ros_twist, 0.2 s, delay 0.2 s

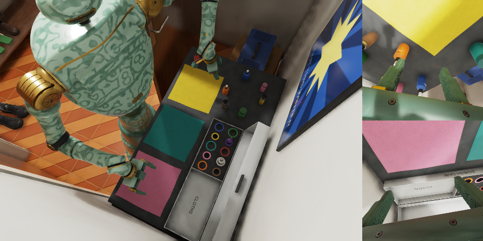R 379 -218 162, 44 18 -88, -38 92 0, 110. L 251 428 131, 24 19 -95, -69 72 -3, 64. Base. Camera 635 -207 1299, -27 24 -93, 75 66 -5

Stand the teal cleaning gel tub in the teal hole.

right_twist: {linear: {x: 0.000, y: 0.000, z: 0.000}, angular: {x: 0.00, y: 0.00, z: 0.00}}
right_gripper: {position: 0.110}
left_twist: {linear: {x: -0.147, y: 0.157, z: -0.011}, angular: {x: -0.05, y: 0.12, z: 0.44}}
left_gripper: {position: 0.064}
cmd_vel: {linear: {x: 0.000, y: 0.000}, angular: {z: 0.00}}
